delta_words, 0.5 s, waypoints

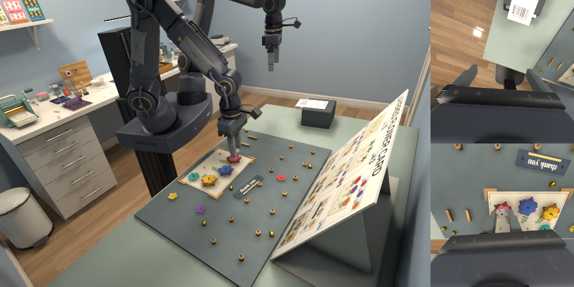R 10 454 681, 0 100 -1, -53 0 -85, 26. L 211 294 1045, 0 100 0, -36 0 -93, 110. Base. Camera 522, -7 53 84, 99 13 0

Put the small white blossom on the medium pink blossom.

R left 9 down 11 away 5 cw 2 tipleft 1 close 2 L right 0 tipaway 0 B500500500
